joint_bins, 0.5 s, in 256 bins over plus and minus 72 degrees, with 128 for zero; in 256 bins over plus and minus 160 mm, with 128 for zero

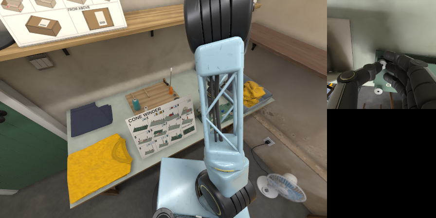R joints -32 32 -44 129 41 35 14, 550 -39 865, 0 2 -100, 55 -84 -2, 7, tips 0 -10 172, 30 14 177, 0 20 178, -30 16 177. Torso joints 454. Base. Camera 13 210 1596, 59 5 -81, 9 -100 0

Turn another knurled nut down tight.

113 140 107 126 145 142 205 18 128 126 128 128 128 128 128 129 129 128 128 129 128 128 128 128
